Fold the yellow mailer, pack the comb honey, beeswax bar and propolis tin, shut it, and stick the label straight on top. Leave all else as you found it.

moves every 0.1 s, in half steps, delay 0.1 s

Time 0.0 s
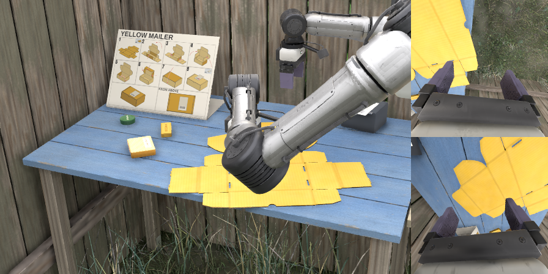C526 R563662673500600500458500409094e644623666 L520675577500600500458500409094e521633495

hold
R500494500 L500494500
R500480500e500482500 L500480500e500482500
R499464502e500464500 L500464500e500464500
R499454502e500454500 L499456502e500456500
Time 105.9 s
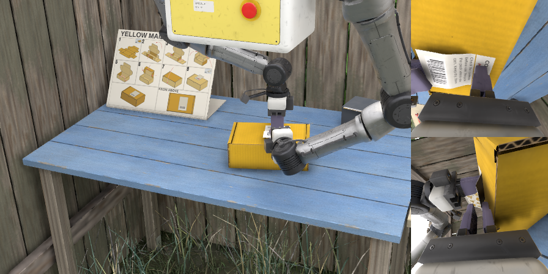C526 R547691641491510599501599490014e616641576 L550696661500600500517500598000e478620686

R502498494
R508492466
R517486435500500500503
R537482428e543482460
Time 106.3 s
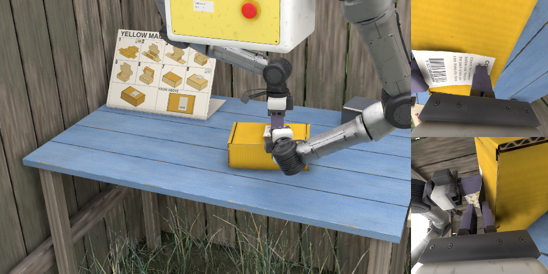C526 R547690639491510599501599490014e617641574 L550696661500600500517500598000e479620686

R556480440498500499514e555472467 L500510500500500500514
R570478458496500499500e564464468 L497490490
R575476467494500501520e566456470 L495470476501500498523
R579476475493500500500e567450471 L493470460503500500500
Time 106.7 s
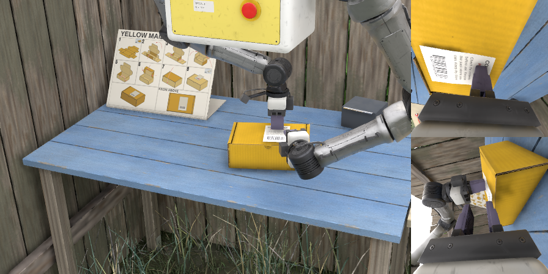C526 R560685624491513599501599487032e633633564 L550694659500600500517500598006e478619687

R582478482491500498523e565446474 L492488448503500500517
R582478484491500498500e562442474 L493512447503500500500
R575478484493500500500e553442473 L494526458
R547486491496500499500e532464481 L496526479
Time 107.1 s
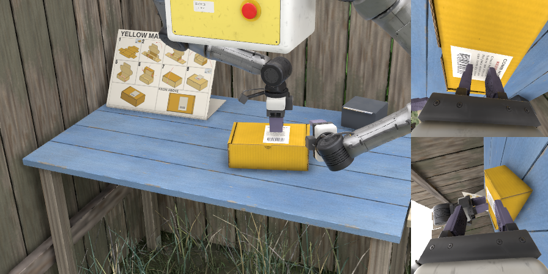C526 R577680620491519598502598481060e646621558 L548693649501600502517498598028e479623683

L496520495
L496516502
L499514502
hold
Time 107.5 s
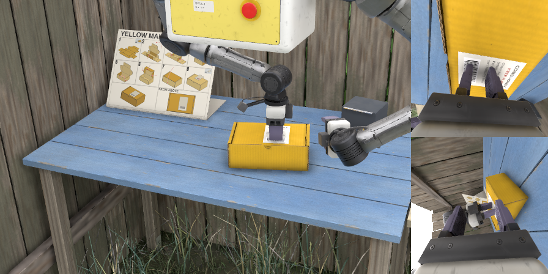C526 R581679619491521597502598480060e647619557 L548696647501600502517498598028e479624682

hold
hold
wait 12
L496476502497500500510
L486438505494500501517
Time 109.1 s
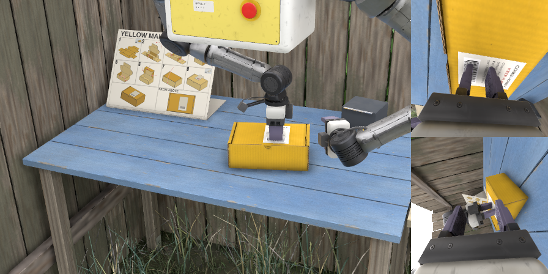C526 R581679619491520597502598480060e647619557 L548696647501600503517497598028e479624682

L465422513
L440434520497500500520
L421450521e425458529
L416458521500500500507
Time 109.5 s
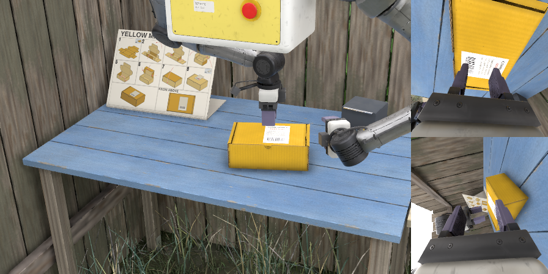C526 R581679619491520597502598480060e647619557 L541683650500600500517500598047e471618688

L415462526500500500500
L415464523499500502505
L415462523
L420464522500500500500
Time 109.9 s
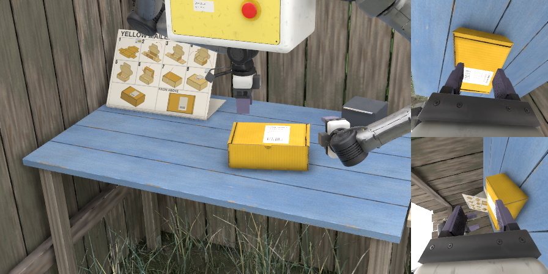C526 R581679619491520597502598480060e647619557 L522674655500600500517500598059e452609692

L451480515
L485494504
L503500500
hold
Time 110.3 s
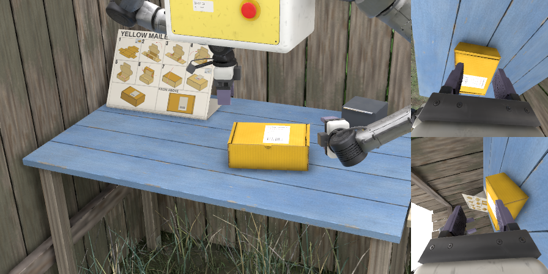C526 R581679619491520597502598480060e647619557 L512669658500600500517500598059e440602692

hold
hold
hold
hold
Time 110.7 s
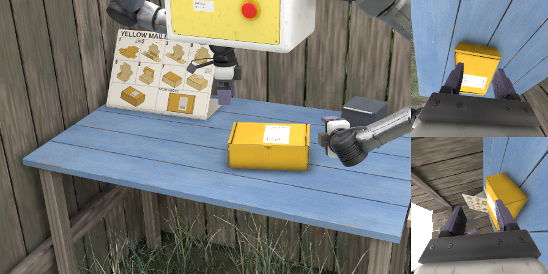C526 R581679619491520597502598480060e647619557 L512669658500600500517500598059e440602692

hold
hold
hold
hold
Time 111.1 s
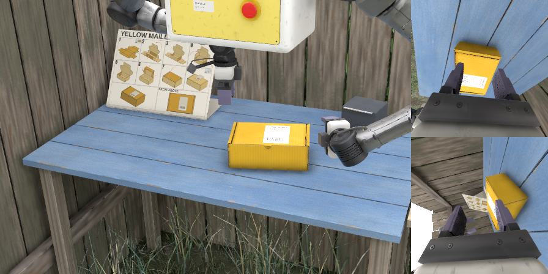C526 R581679619491520597502598480060e647619557 L512669658500600500517500598059e440602692

hold
hold
hold
hold
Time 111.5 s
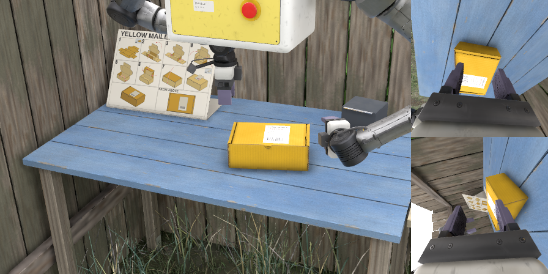C526 R581679619491520597502598480060e647619557 L512669658500600500517500598059e440602692

done
